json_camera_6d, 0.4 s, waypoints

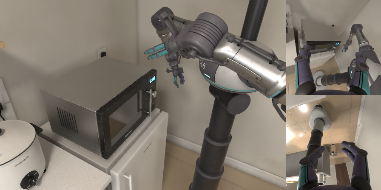R 210 -61 1216, 31 89 35, 63 -46 62, 32, tips 0 -22 96, 8 21 97, -8 21 97. L 54 -129 536, -31 -16 94, 79 -59 16, 83, tips 0 50 96, 8 -49 97, -8 -49 97. Camera 1671, 1 -84 -54
{"right": {"position": [0.210, -0.061, 1.216], "rotation": [-0.715, -0.026, 0.699, 0.628, -0.464, 0.625], "gripper": 0.032, "thumb": [0.000, -0.022, 0.096], "index": [0.008, 0.021, 0.097], "middle": [-0.008, 0.021, 0.097]}, "left": {"position": [0.054, -0.129, 0.536], "rotation": [-0.527, -0.793, -0.307, 0.791, -0.589, 0.165], "gripper": 0.083, "thumb": [0.000, 0.050, 0.096], "index": [0.008, -0.049, 0.097], "middle": [-0.008, -0.049, 0.097]}}

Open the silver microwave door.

{"right": {"position": [0.162, -0.026, 1.176], "rotation": [-0.748, -0.276, 0.604, 0.577, -0.720, 0.386], "gripper": 0.032, "thumb": [0.000, -0.022, 0.096], "index": [0.008, 0.021, 0.097], "middle": [-0.008, 0.021, 0.097]}, "left": {"position": [0.054, -0.128, 0.536], "rotation": [-0.526, -0.793, -0.307, 0.791, -0.589, 0.164], "gripper": 0.083, "thumb": [0.000, 0.050, 0.096], "index": [0.008, -0.049, 0.097], "middle": [-0.008, -0.049, 0.097]}}
